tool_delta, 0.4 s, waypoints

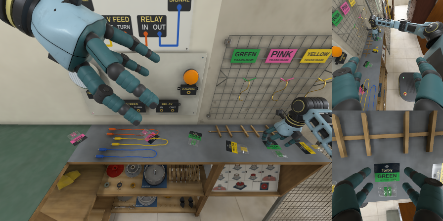R 514 481 392, 6 99 11, 100 -5 -5, 66, tips 19 -41 131, 19 41 131, -19 41 131, -19 -41 131. L -34 87 193, 77 63 8, 2 9 -100, 112, tips 19 66 131, 19 -66 131, -19 -66 131, -19 66 131. Base. Head 0 37. Camera 516, 0 61 80, 100 0 0

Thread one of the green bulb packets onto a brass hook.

R503500523505488499499t500501500i500500500m500500500r500500500 L500500500500500500500 B500500500
